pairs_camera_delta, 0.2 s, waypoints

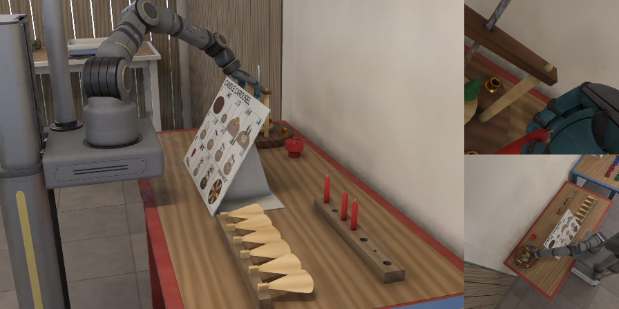R 55 -176 1780, 2 95 33, 99 3 -13, 6, tips 13 30 104, 20 50 105, 5 47 105. Base. Camera 594, -2 -94 -34

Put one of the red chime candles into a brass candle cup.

position x=-4 y=+21 z=+23 rotation rx=+0.6 ry=+0.6 rz=+0.0 grip=-6 thumb thumb_x=+1 thumb_y=+13 thumb_z=-5 index index_x=-1 index_y=-8 index_z=-3 middle middle_x=+0 middle_y=-5 middle_z=-3 | base forward=+0 left=+0 turn_left=+0.0
